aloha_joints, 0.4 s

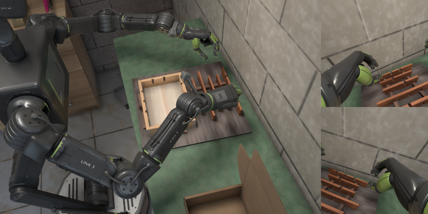R joints 48 24 -39 87 30 -51 44, 662 -85 179, 33 43 -84, 93 -1 36, 26, tips 15 26 124, 24 67 126, 6 67 125, -10 40 66, -21 39 60. L joints 55 38 -51 87 43 -41 47, 664 151 178, 32 -43 -84, -93 0 -36, 26, tips 15 -27 124, 24 -67 125, 6 -67 125, -10 -40 66, -21 -39 60. Torso joints 451. Base. Camera 389 -744 1021, 3 62 -78, 98 -17 -10
[0.956, 0.669, -0.898, 1.515, 0.750, -0.717, 0.825, 0.27, 0.015, -0.027, 0.124, 0.024, -0.067, 0.125, 0.006, -0.067, 0.125, -0.010, -0.040, 0.066, -0.021, -0.039, 0.060, 0.836, 0.416, -0.681, 1.527, 0.524, -0.890, 0.776, 0.27, 0.015, 0.026, 0.124, 0.024, 0.067, 0.126, 0.006, 0.067, 0.125, -0.010, 0.040, 0.066, -0.021, 0.039, 0.060, 0.451, 0.000, 0.000, 0.000]

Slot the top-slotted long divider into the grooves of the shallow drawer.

[1.006, 0.449, -0.970, 1.188, 0.437, -0.744, 0.829, 0.27, 0.015, -0.026, 0.124, 0.024, -0.067, 0.125, 0.006, -0.067, 0.125, -0.010, -0.040, 0.066, -0.020, -0.039, 0.060, 0.946, 0.139, -0.803, 1.109, 0.145, -0.875, 0.835, 0.27, 0.015, 0.026, 0.124, 0.024, 0.067, 0.126, 0.006, 0.068, 0.126, -0.010, 0.041, 0.066, -0.021, 0.039, 0.060, 0.451, 0.000, 0.000, 0.000]
